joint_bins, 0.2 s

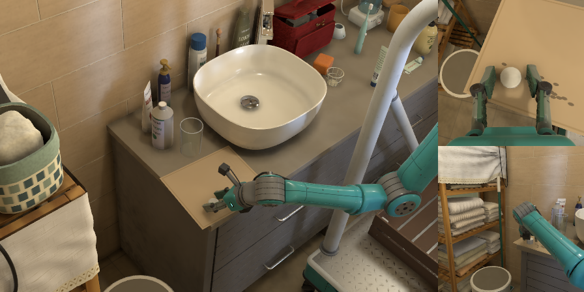R joints 30 12 96 -31 -75 -136, 793 -417 29, 18 -68 -71, -97 -26 0, 48. Camera 1556 333 1340, -50 -49 -71, -75 66 7

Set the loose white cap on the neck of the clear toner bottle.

128 128 128 128 129 128 128
